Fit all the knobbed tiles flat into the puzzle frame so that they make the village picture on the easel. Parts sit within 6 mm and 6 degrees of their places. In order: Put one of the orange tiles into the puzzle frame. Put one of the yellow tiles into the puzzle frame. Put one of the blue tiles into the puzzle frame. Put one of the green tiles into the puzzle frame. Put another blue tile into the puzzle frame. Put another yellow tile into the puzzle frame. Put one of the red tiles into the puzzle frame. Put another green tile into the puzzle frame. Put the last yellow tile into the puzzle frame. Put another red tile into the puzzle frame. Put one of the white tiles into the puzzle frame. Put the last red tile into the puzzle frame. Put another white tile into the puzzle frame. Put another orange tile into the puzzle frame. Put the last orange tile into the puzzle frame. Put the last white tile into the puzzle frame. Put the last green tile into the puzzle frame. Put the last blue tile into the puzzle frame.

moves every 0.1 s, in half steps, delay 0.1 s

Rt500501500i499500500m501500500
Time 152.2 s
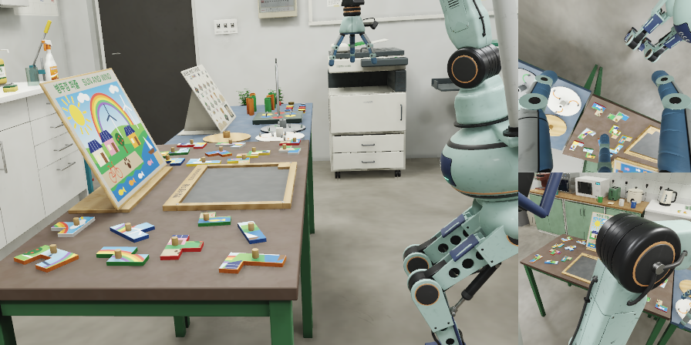C515 R582534736500600499484499401142t500418647i571541647m429541647e635446673

R497502498500502500500t500512500i490494500m510494500
R492508494500504500500
R473522483500512500500t500510499i491495499m509495499
R451540469500524500500t500507499i491495499m509495499
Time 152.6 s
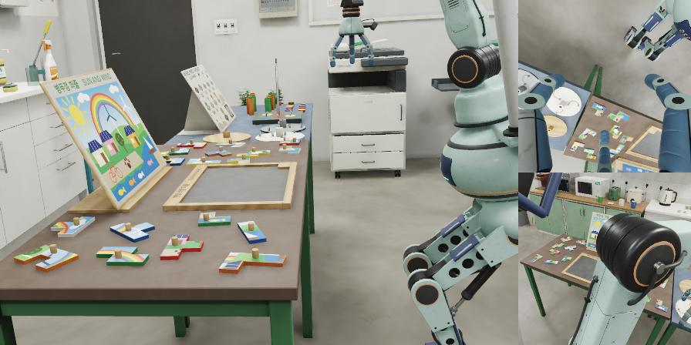C515 R581535736501600499483499401128t500428647i562536647m438536647e635446673

R432556458500532500500t500506500i490495500m510495500
R420566450500534503500t500505500i490494500m510494500
R414570445500536503500t500506500i489494500m511494500
R412568444499538502500t500507500i490494500m510494500
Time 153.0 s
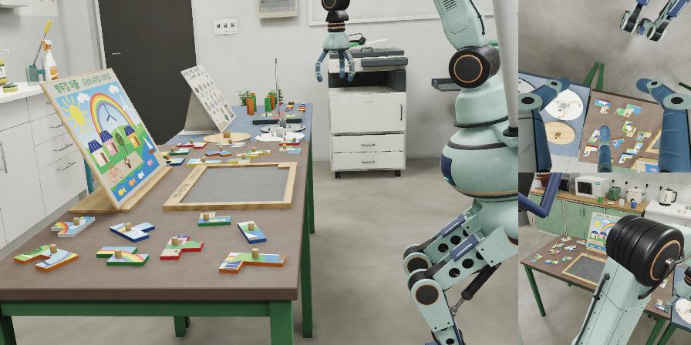C515 R565548726501600500459500409102t500437647i550529647m450529647e628449676

R417556447499536502500t500508500i490494500m510494500
R428538456500534503500t500509500i490494500m510494500
R449520468500524503500t500509500i490494500m510494500
R471508482499514502500t500509500i490494500m510494500
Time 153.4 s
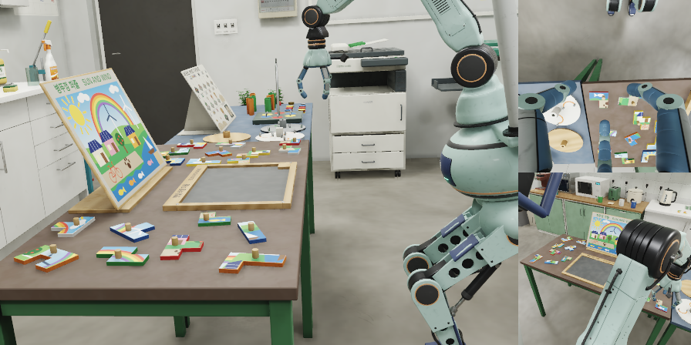C515 R548559715501600500436501423076t500448646i537522647m463522647e616454678

R489502492499506502500t500511500i490494500m510494500
Rt500512500i489494500m511494500
Rt500512500i489494500m511494500
Rt500512500i490494500m510494500
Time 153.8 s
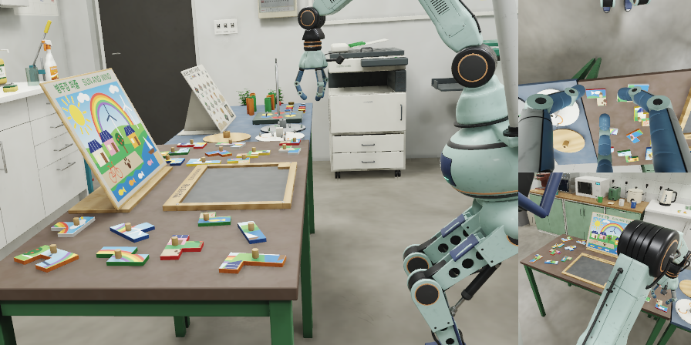C515 R546559713500600500433500426048t500461647i525515647m475515647e614456678

Rt500512500i495497500m505497500
Rt500512500i496498500m504498500
Rt500502500i496498499m504498499
Rt500507497i487492494m513492494 B504501501
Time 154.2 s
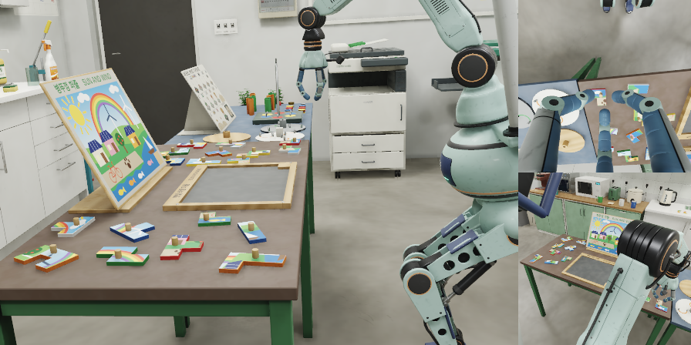C515 R546559713500600500433500426027t500476647i518510647m482510647e614456678

Rt500502499i498499499m502498499 B514503502
Rt500510497i492495496m508495496 B525506503
Rt500499502i506504503m493504503 B536509505
Rt500500501i501500500m499501500 B545512506
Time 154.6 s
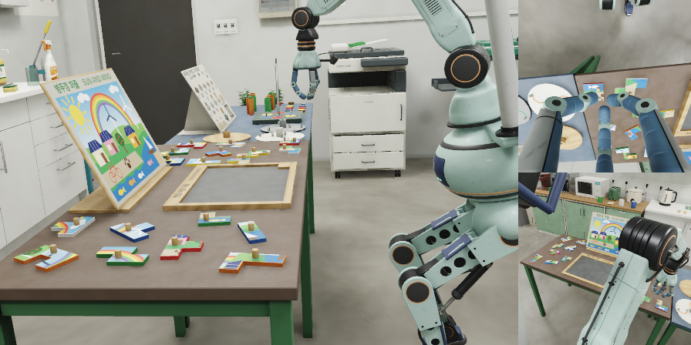C515 R540559712500600500434500425013t500481645i511506644m489506644e608455678

Rt500498502i507504503m493504503 B552514507
B558515508
B561516509
B562516509
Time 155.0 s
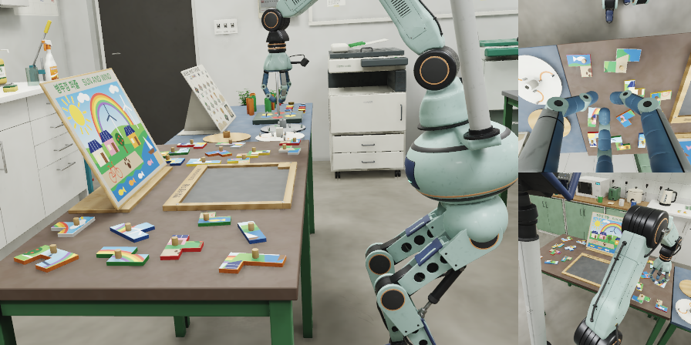C515 R512559707500600500436500423022t500480647i516509646m484509646e585455675

B561516509
B559515508
B553514507
B546512506
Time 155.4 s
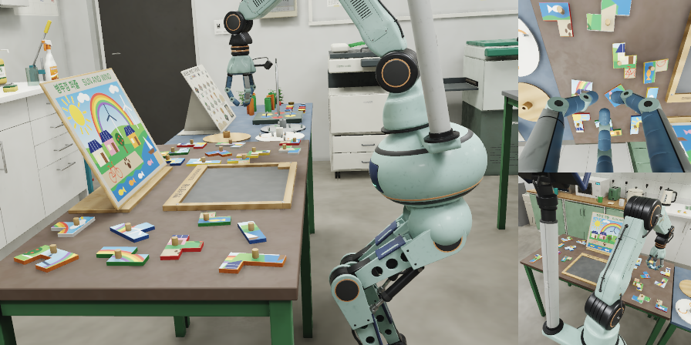C515 R483559700500600500438500422023t500480647i517510647m483510647e557456670

B537509505
B527507504
B517504503
hold
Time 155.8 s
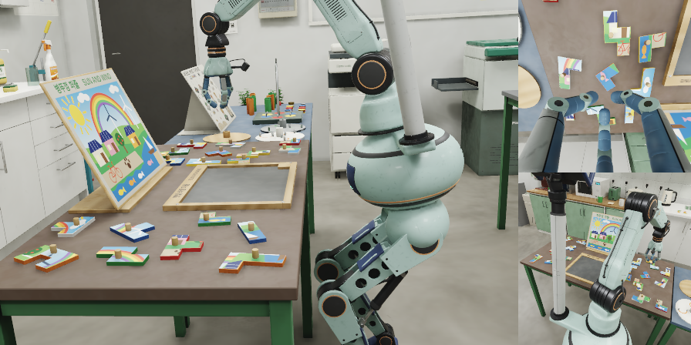C515 R467560696500600500439500421023t500480647i517510647m483510647e539456667

hold
hold
hold
hold
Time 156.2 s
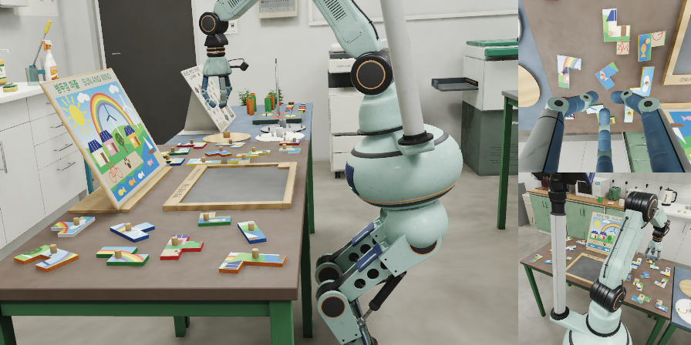C515 R467559696500600500439500421023t500480647i517510647m483510647e538456666

hold
hold
R500506500
R497518500
R496544502
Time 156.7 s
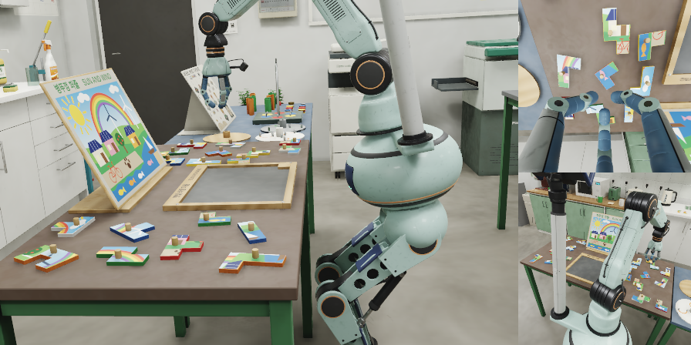C515 R467560696500600500439500421023t500480647i517510647m483510647e537456667

R494568505
R491586506
R489592505500502500500
R491576506
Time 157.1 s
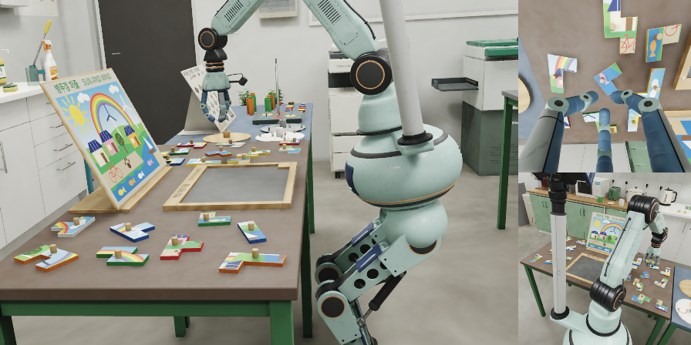C515 R466574697500600500439500421023t500480647i517510647m483510647e531460669

R494554505
R496534502
R497522500
R500514500
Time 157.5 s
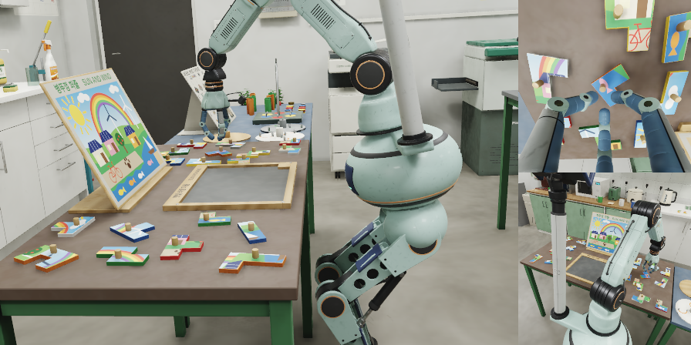C515 R464587698500600500438500421023t500480647i517510647m483510647e524466672

R500510500
hold
R500502500
hold
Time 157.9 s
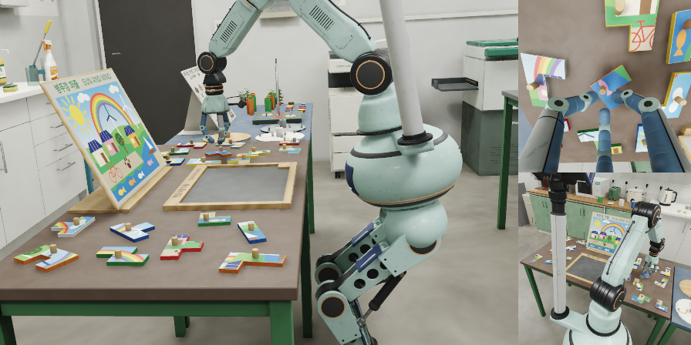C515 R464589698500600500438500421023t500480647i517510647m483510647e523468673

hold
R506504502
R510510503
R510518503
R508524503
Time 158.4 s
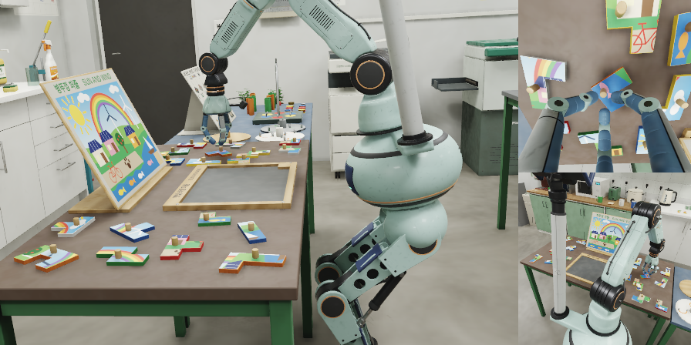C515 R465590698500600500438500421023t500480647i517510647m483510647e523468673

R504522501
R500518500
R500510500
hold
